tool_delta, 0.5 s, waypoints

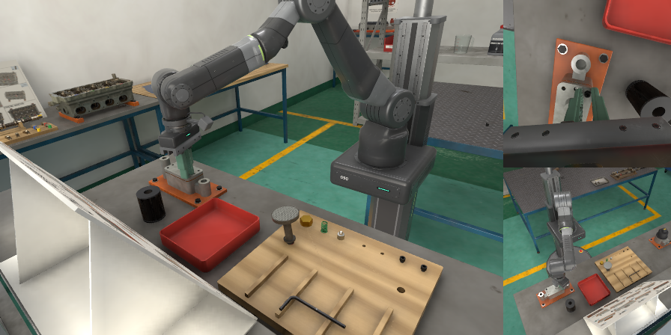R -197 391 746, 1 100 0, -40 0 -92, 13. Base. Camera 465, -3 46 89, 100 7 0

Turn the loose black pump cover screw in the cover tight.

R500500500500500426487 B500500500
